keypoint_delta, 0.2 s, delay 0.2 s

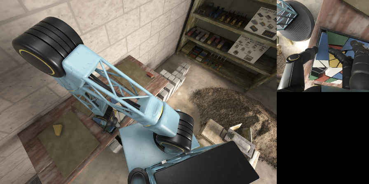R -210 937 258, -2 100 1, -93 -2 38, 31, tips 0 -27 176, 30 95 176, 0 27 178, -30 98 175. Base. Camera 1024, 0 85 52, 100 0 0

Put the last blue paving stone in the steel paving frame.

R505508503479500501507499490t500515494i500500500m500477492r500500500 B500500500
